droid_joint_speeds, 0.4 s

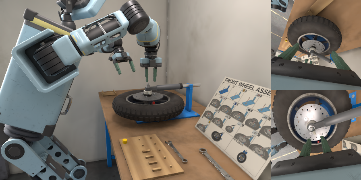R joints 143 0 -122 77 127 -69 158, 520 25 236, 0 0 -100, 99 -10 0, 32. L joints 112 71 -77 130 97 -68 -2, 427 219 260, 25 -45 -86, 88 48 0, 110. Torso joints 419. Base. Camera 158 -994 449, 25 94 -25, 97 -26 -2

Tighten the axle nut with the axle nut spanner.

[0.02, 0.50, -0.18, 0.37, -0.18, 0.15, -0.19, 0.71, 0.01, 0.01, 0.01, 0.00, 0.01, -0.01, 0.00, 0.00, -0.003, 0.000, 0.000, 0.000]
